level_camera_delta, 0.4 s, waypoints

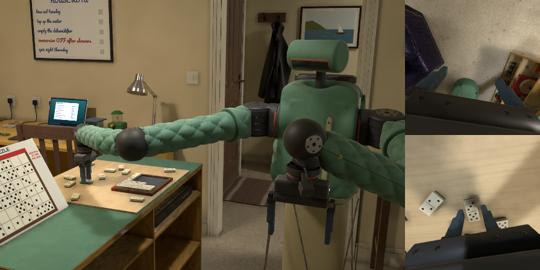R -516 620 1822, 0 100 0, -21 0 -98, 39. L 214 410 855, 0 100 0, -93 0 36, 110. Base. Camera 652, 0 22 98, 100 -1 0

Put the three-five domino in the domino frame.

R500500500500500500481 L500500500500500500500 B500500500
